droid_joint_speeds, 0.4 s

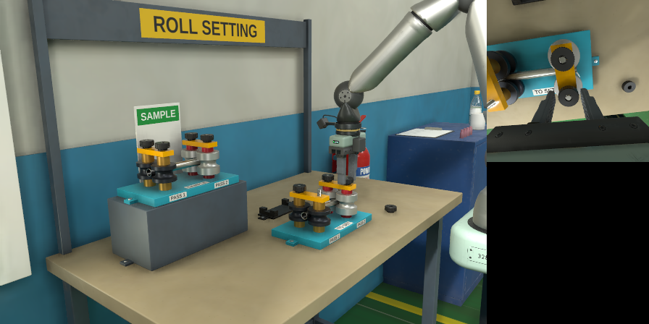R joints 100 11 21 126 -6 44 17, 98 -380 982, 0 -1 -100, -100 5 0, 42. Torso joints 519. Base. Camera 1135 193 1272, -72 -66 -20, -67 74 -3

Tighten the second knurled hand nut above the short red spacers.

[-0.02, 0.00, -0.02, -0.01, 0.00, 0.01, 0.07, 0.98, 0.000, 0.000, 0.000, 0.000]
